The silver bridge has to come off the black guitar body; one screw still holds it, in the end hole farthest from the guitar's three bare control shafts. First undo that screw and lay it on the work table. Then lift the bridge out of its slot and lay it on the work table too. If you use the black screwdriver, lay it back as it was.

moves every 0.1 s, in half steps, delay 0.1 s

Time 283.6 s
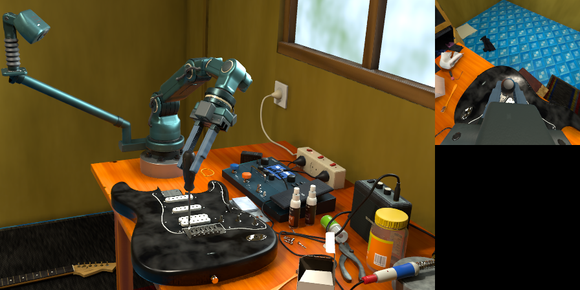C520 R490611520462576447419500558024

R507510504502452501500
R507512504503436499500
R507512504503428499500
R506512506504424498500
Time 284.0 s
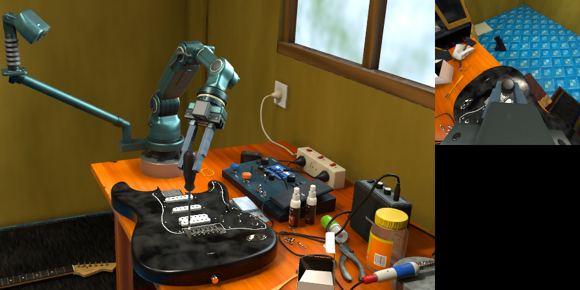C520 R491611520480574436405500530023

R504512505506430499500
R504512505506436499500
R504512505506444502500
R503512507506448502500
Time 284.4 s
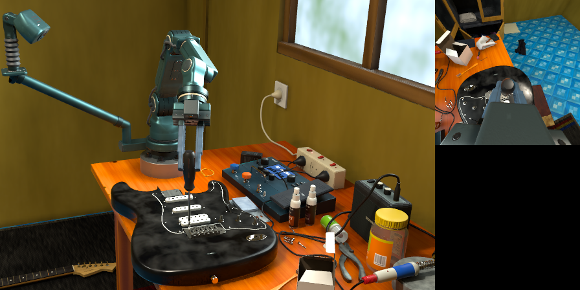C520 R492611520505574433400500493024

R501512506506450502500
R501512506506450502500
R502512504505448503500
R504512505505444503500
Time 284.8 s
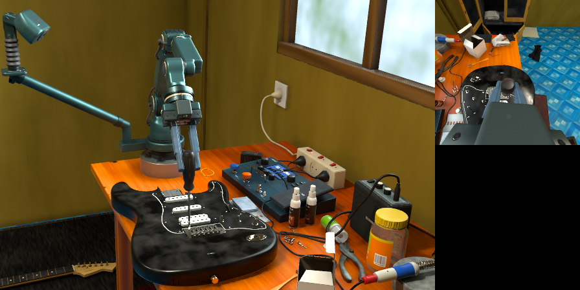C520 R492611520523574437406501467023

R504512505504436505500
R504512505504428505500
R503512507502426504500
R501512506502430504500
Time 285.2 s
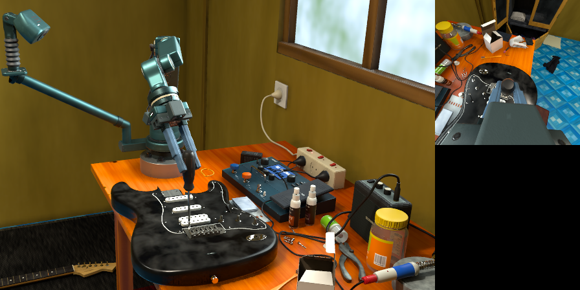C520 R493611521543575450424501435023

R503508502502456504500
R507502497502490504500
R506498494502528504500
R502492494501556503500
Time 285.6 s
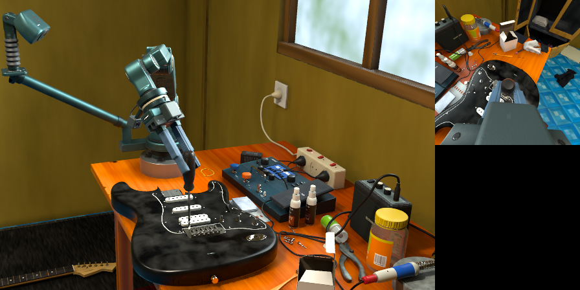C520 R493611521550575457434501424023

R498490496501568503500
R495492497500570500500
R494496498500564500500
R497498498498558499500
